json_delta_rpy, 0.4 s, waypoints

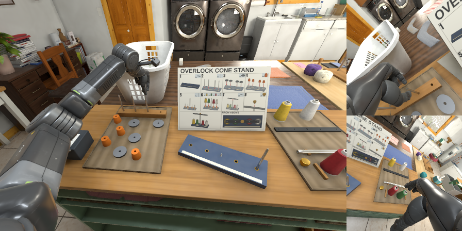R 469 -314 1115, 0 0 -100, 100 0 0, 96, tips 15 -12 123, 21 106 124, 4 106 125, -13 107 122, -28 104 102. L 636 441 975, 0 -1 -100, -95 -31 0, 10, tips 15 -29 125, 15 -64 125, 6 -44 75, -10 -40 66, -21 -39 60. Base. Head 25 35. Camera 118 38 1338, 69 35 -63, 43 -90 -4

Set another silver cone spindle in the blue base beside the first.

{"right": {"position": {"x": 0.0, "y": 0.1, "z": 0.2}, "rotation": {"roll": 0.1, "pitch": 0.0, "yaw": 0.0}}, "left": {"position": {"x": 4.8, "y": 19.6, "z": -8.4}, "rotation": {"roll": 0.6, "pitch": -0.2, "yaw": 1.7}, "thumb": {"thumb_x": -0.1, "thumb_y": -0.1, "thumb_z": 0.0}, "index": {"index_x": -0.3, "index_y": -1.1, "index_z": 0.0}, "middle": {"middle_x": -0.1, "middle_y": 0.1, "middle_z": -0.2}, "ring": {"ring_x": -0.1, "ring_y": -0.1, "ring_z": -0.4}, "little": {"little_x": 0.3, "little_y": 0.1, "little_z": 0.0}}}
